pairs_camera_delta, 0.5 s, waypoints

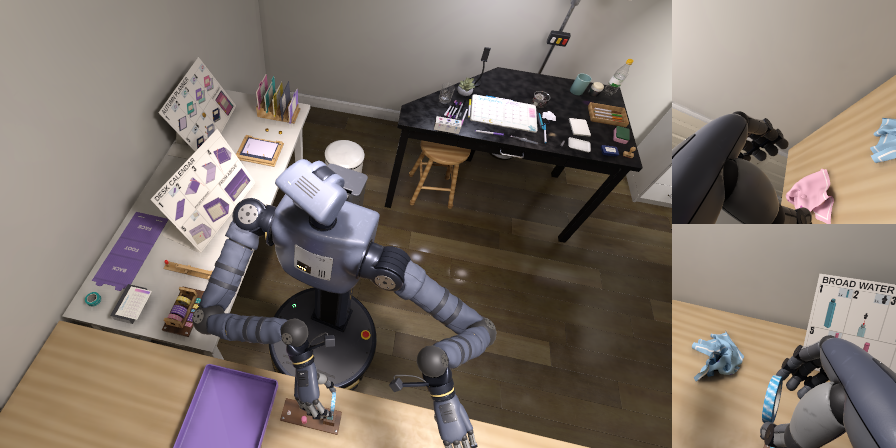R -17 484 1150, 51 63 58, -18 74 -64, 45, tips 15 15 125, 22 76 125, 4 73 125, -12 68 122, -28 71 109. L 288 542 1039, 32 76 56, -8 -57 82, 68, tips 15 -5 124, 21 -88 126, 4 -88 125, -12 -89 122, -28 -90 108. Base. Camera 2264, 4 -58 -81

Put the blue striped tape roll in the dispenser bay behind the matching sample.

R: position x=-1 y=+0 z=+0 rotation rx=+0.0 ry=+0.0 rz=-0.1 grip=-4 thumb thumb_x=+0 thumb_y=+3 thumb_z=+0 index index_x=+0 index_y=-3 index_z=+0 middle middle_x=+0 middle_y=-1 middle_z=+0 little little_x=+0 little_y=+0 little_z=+0 | L: position x=-1 y=+0 z=-1 grip=+1 thumb thumb_x=+0 thumb_y=+0 thumb_z=+1 index index_x=+0 index_y=+0 index_z=+0 middle middle_x=+0 middle_y=+0 middle_z=+0 ring ring_x=+0 ring_y=+0 ring_z=+0 little little_x=+0 little_y=+0 little_z=+0 | base forward=+0 left=+0 turn_left=-12.8
